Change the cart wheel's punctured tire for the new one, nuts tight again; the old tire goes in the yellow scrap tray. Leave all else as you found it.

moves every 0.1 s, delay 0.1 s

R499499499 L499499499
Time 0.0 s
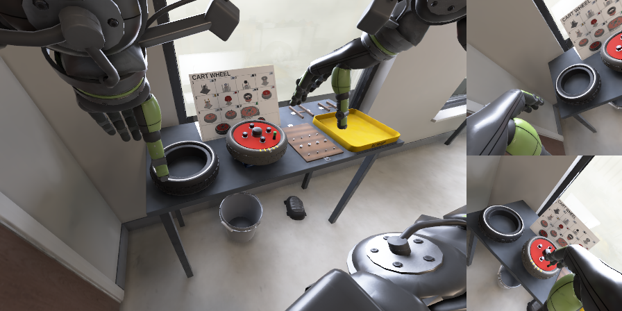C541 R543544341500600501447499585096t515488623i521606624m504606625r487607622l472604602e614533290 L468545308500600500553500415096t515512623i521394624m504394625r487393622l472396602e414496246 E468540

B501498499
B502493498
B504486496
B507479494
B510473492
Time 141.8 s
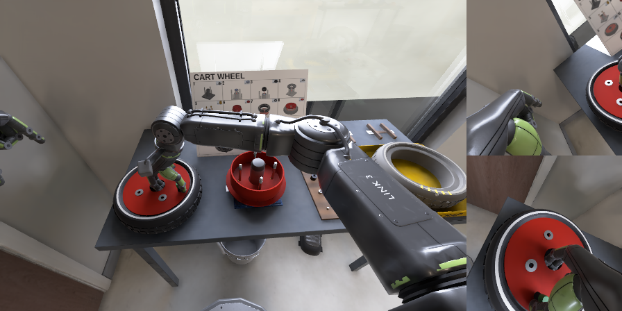C545 R456612332529595490408531524049t515515624i524582625m507577625r490543556l478542551e539557317 L393567319500600500506500400071t515512623i516395624m506456574r490460566l479461560e365549230 E496545

R499499500t500499500i500501500m500501500
Rt500499500i500503500m500503500
Rt500491500i500509500m500511500r500499502l500499501
Rt500490500i500506500r500498504l501497503
Rt500490500r500499503l501498505
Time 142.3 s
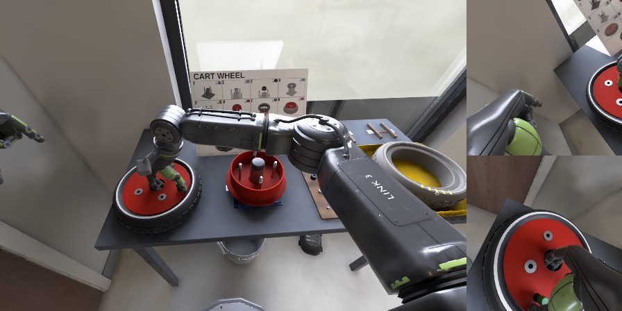C545 R455612332529595490408530524068t515505624i524591625m507587625r490542558l478540552e538557316 L393566319500600500506500400071t515512623i516395624m506456574r490460566l479461560e365549231 E496545

Rt500497500m500503500r500499506l500499503
Rl500500502
Rr500499505l500501503
Rr500500502
Rr500500502l500500503
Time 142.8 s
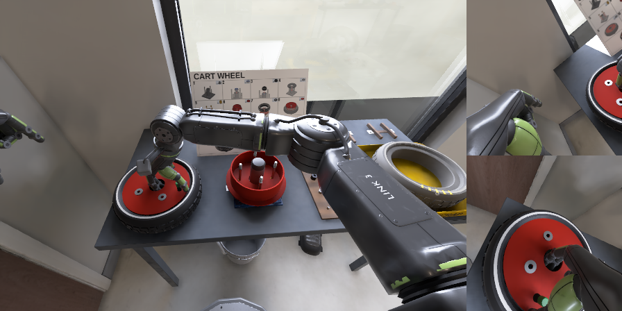C545 R455612332529595490408530524072t515504624i524590625m507590625r490540565l478540557e538557316 L393566319500600500506500400071t515512623i516395624m506456574r490460566l479461560e365549231 E496545

hold
R501498499
R501493499l501500501 L503502499500499499500
R501486499 L505506499501498497500
R501480499 L507508499501497496500
R501476500i500501500m500501500 L508510500502496495500
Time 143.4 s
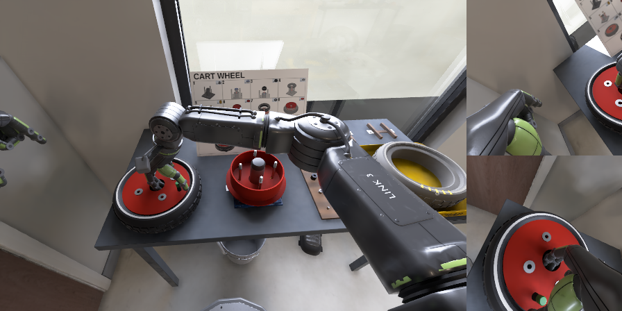C545 R455609332529595490408530524072t515503624i524590625m507590625r490540566l479539560e538556316 L393568319502600500507500400071t515512623i516395624m506456574r490460566l479461560e365550230 E496545

R504473502499504502500 L508512500502495494500
R507472505498508505500t500498500i500502500m500502500 L509514499502494494500
R511480508498511507500 L511515500502494493500
R513491510497514508500t500497500i500502500m500503500 L511516500502494493500
R514498511497516509500e525503503 L511517500502494493500
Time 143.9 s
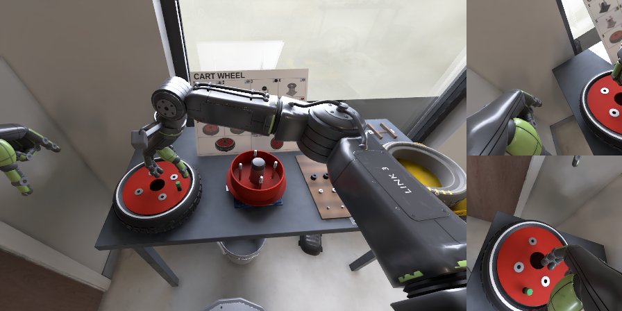C545 R458597335521597486409525533075t515502624i524592625m507592625r490540566l479539560e544551318 L398575319513599504517502401071t515512623i516395624m506456574r490460566l479461559e365551226 E496545

R513500510497515510500t500498500i500503500m500503500 L511517500502494493500
R513500510497515510500i500502500 L510516499502494493500
R513501510497516509500t500497500i500503500m500502500 L510516499502494493500
R513502510497515509500t500498500 L511516500502494493500
R514502510497515509500t500497500i500502500m500503500 L510517500502494493500
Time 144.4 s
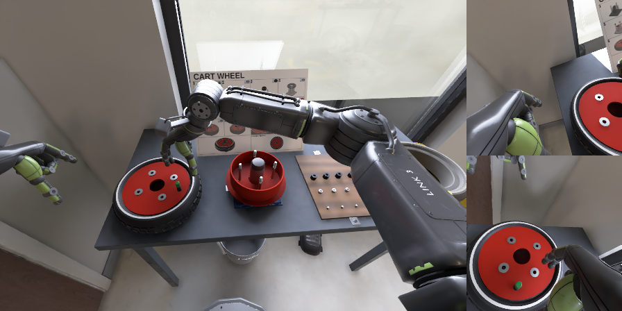C545 R464597340498597477420512558082t515498624i524595625m507595625r490540566l479539560e558555318 L404585320526596510528502404071t515512623i516395624m506456574r490460566l479461560e366552222 E496545

R514502510497515509500 L510517500502494493500
R513501510497515509500t500498500i500502500m500503500 L510515500503494493500
R513501510497515510500 L510513499502495494500
R513501509497516510500t500498500i500502500m499502500 L508512499502496495500
R513502508497514508500 L507510500501497495500
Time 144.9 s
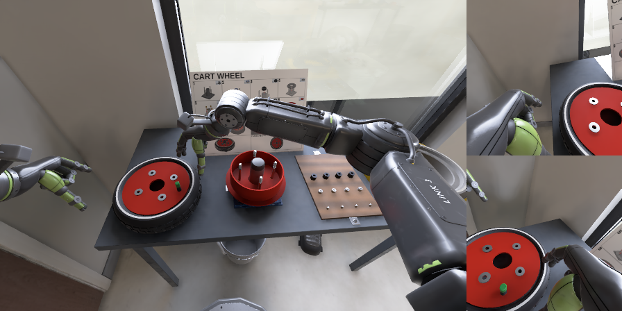C545 R470598347474594476438503579089t515495624i524599625m507599625r490540566l479539560e570561316 L409594320537591517539501408071t515512623i516395624m506456574r490460566l479461560e366552220 E496545

R511502507498512507500i500501500e513505496 L506508499501497496500
R508501505499509506500m500501500 L504506499501497498500
R506500503499506504500 L503504499501498499500
R503499502499503502500
hold
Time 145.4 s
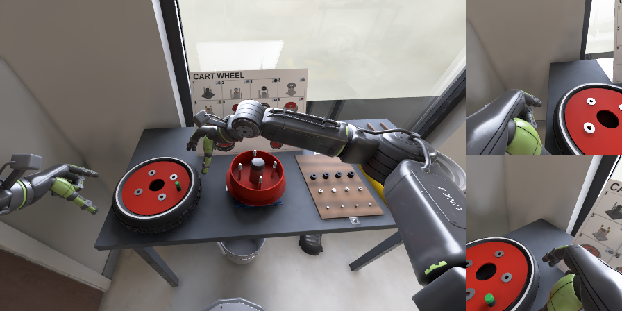C545 R474599350458588479455500589092t515493624i524600625m506601625r490540566l479539560e577564314 L412599321542588521544500410071t515512623i516395624m506456574r490460566l479461559e366552220 E496545

R501499499 L501498500500500500500
hold
hold
Rt500499500i498501500m500494500 L501499499
Rt500498500i495503500m499476494
